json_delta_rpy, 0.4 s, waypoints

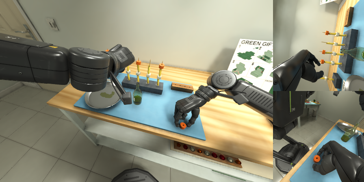R 315 -250 27, -37 5 -93, 13 99 0, 20, tips 15 23 125, 15 71 125, 6 44 74, -10 40 66, -21 39 59. L 522 -5 205, 73 17 -66, -50 79 -35, 9, tips 15 -29 124, 15 -64 125, 6 -44 74, -9 -40 66, -21 -39 59. Base. Head -8 35. Camera 163 -14 407, 71 -11 -70, -14 -99 2

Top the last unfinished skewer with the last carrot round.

{"right": {"position": {"x": -0.4, "y": 0.1, "z": 0.0}, "grip": 0.20, "thumb": {"thumb_x": -0.1, "thumb_y": -0.6, "thumb_z": 0.0}, "index": {"index_x": -0.1, "index_y": -0.5, "index_z": 0.0}, "middle": {"middle_x": -0.1, "middle_y": 0.2, "middle_z": 0.3}, "ring": {"ring_x": -0.1, "ring_y": 0.0, "ring_z": -0.5}, "little": {"little_x": 0.2, "little_y": 0.0, "little_z": 0.0}}, "left": {"position": {"x": -5.8, "y": 77.7, "z": 23.6}, "rotation": {"roll": -13.5, "pitch": 13.3, "yaw": 15.8}, "thumb": {"thumb_x": 0.1, "thumb_y": 0.1, "thumb_z": 0.0}, "index": {"index_x": -0.2, "index_y": -0.4, "index_z": 0.1}, "middle": {"middle_x": -0.1, "middle_y": 0.2, "middle_z": -0.1}, "ring": {"ring_x": 0.0, "ring_y": 0.0, "ring_z": 0.1}, "little": {"little_x": -0.7, "little_y": 0.0, "little_z": 0.1}}}
